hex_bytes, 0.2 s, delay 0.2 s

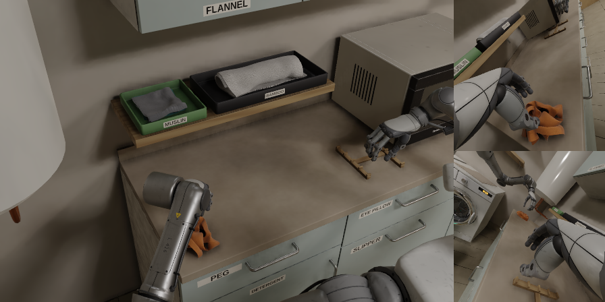R 467 882 1128, -35 93 -10, -89 -37 -27, 42, tips 14 22 134, 25 80 136, 6 80 135, -12 80 132. L -81 886 884, 4 99 10, -40 11 -91, 56, tips 13 -14 134, 25 -85 135, 6 -87 135, -11 -87 132. Base. Camera 996, 0 61 80, 100 1 0

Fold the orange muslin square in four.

80080080080080080097680080080080080080080080080080080080081E82786C7C182099C9808077D77FF7FF828800800827800801829800800800800
